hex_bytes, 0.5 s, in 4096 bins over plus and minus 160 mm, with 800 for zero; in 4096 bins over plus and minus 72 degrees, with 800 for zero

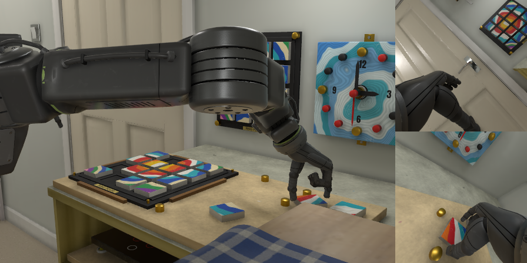R 223 300 798, 0 100 -1, 98 0 19, 39, tips 13 4 105, 12 74 105, 6 36 62, -8 34 55, -18 33 50. L -403 214 1304, 48 71 52, -48 71 -52, 81, tips 13 10 103, 18 -89 104, 3 -90 105, -11 -90 102, -24 -88 86. Base. Camera 344, 0 21 98, 100 1 0

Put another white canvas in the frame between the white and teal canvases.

7FD7F7844800800800CB380087580080974B8018008007F28008007F280B8007F2800800800800800800000800800800800800800800800800800800800800800800800800800
